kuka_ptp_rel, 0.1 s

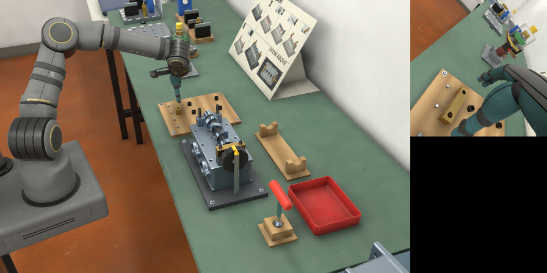R joints 122 -46 115 94 85 70 -100, 516 193 75, 2 0 -100, 37 93 1, 81, tips 13 -9 104, 20 88 104, 5 88 105. Torso joints 515. Base. Camera 54 -957 784, 35 73 -59, 89 -46 -4

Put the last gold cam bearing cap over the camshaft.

PTP_REL {A1 0.27, A2 -0.24, A3 0.16, A4 -0.43, A5 -0.06, A6 0.20, A7 0.19}
